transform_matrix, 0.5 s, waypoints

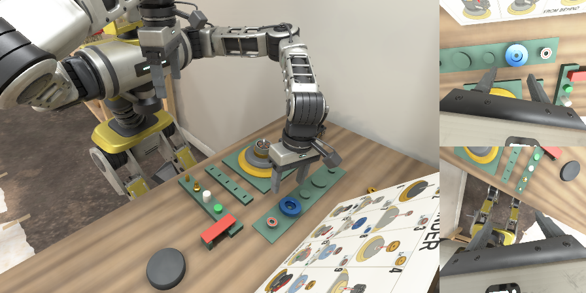R 230 -52 1071, 0 0 -100, 50 -87 0, 92. L 518 40 851, 2 -3 -100, -48 -88 1, 64. Base. Camera 639 -371 1289, -50 60 -63, 78 63 -1
right matrix: 0.867 0.498 -0.002 0.230 0.498 -0.867 0.000 -0.052 -0.002 -0.001 -1.000 1.071; gripper: 0.092
left matrix: 0.875 -0.484 0.023 0.518 -0.483 -0.875 -0.029 0.040 0.034 0.014 -0.999 0.851; gripper: 0.064
base: 0.000 0.000 0.000

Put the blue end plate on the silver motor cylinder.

right matrix: 0.867 0.498 -0.002 0.229 0.498 -0.867 0.002 -0.052 -0.001 -0.003 -1.000 1.072
left matrix: 0.901 -0.434 0.002 0.542 -0.434 -0.901 0.002 0.022 0.001 -0.003 -1.000 0.839
